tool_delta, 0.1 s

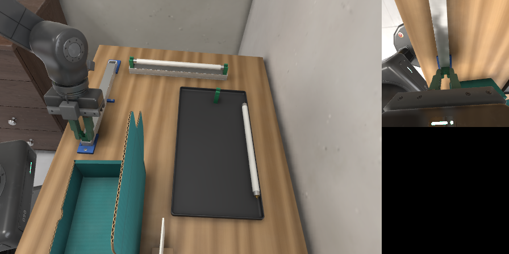R -226 522 352, 0 97 -25, 100 0 -2, 19. Camera 567, 6 80 59, 100 -7 0

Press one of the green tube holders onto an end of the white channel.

R500500500500500500519
